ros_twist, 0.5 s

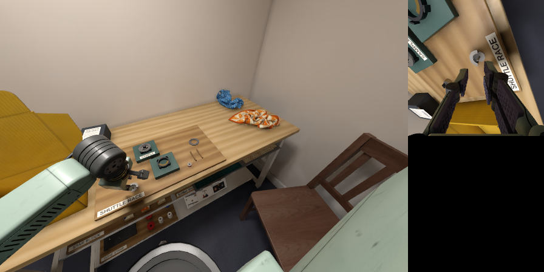R 593 77 93, 38 8 -92, -82 49 -30, 26. Base. Camera 230 -41 538, 66 -36 -65, -48 -88 0

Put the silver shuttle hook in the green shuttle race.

twist: {linear: {x: 0.026, y: 0.007, z: -0.031}, angular: {x: -0.07, y: 0.32, z: 0.00}}
gripper: {position: 0.014}
cmd_vel: {linear: {x: 0.000, y: 0.000}, angular: {z: 0.000}}
